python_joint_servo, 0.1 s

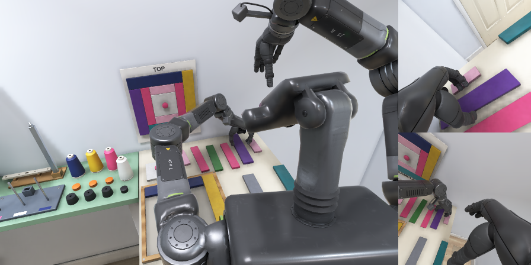R joints 145 12 -70 79 -88 112 -111, 437 -6 413, 0 0 -100, 100 0 0, 96, tips 15 -12 123, 21 106 124, 4 106 125, -13 107 122, -28 104 102. L joints 106 14 -95 53 124 -63 -51, 645 10 38, 0 0 -100, -14 99 0, 53, tips 15 -13 124, 24 -81 125, 6 -81 125, -10 -40 66, -21 -39 60. Torso joints 152. Base. Camera -177 178 640, 84 1 -55, -3 -100 -7
right.servo_j([2.538, 0.212, -1.222, 1.384, -1.532, 1.959, -1.946])
right.gripper.move(0.096)
right.move_thumb(0.015, -0.012, 0.123)
right.move_index(0.021, 0.106, 0.124)
right.move_middle(0.004, 0.106, 0.125)
right.move_ring(-0.013, 0.107, 0.122)
right.move_little(-0.028, 0.104, 0.102)
left.servo_j([1.855, 0.251, -1.667, 0.917, 2.160, -1.107, -0.893])
left.gripper.move(0.053)
left.move_thumb(0.015, -0.013, 0.124)
left.move_index(0.024, -0.081, 0.125)
left.move_middle(0.006, -0.081, 0.125)
left.move_ring(-0.010, -0.040, 0.066)
left.move_little(-0.021, -0.039, 0.060)
torso.move(0.152)
base.move(0.000, 0.000, 0.000)

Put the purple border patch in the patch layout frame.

left.servo_j([1.842, 0.252, -1.673, 0.922, 2.158, -1.091, -0.898])
left.move_thumb(0.015, -0.012, 0.124)
left.move_index(0.024, -0.080, 0.125)
left.move_middle(0.006, -0.080, 0.125)
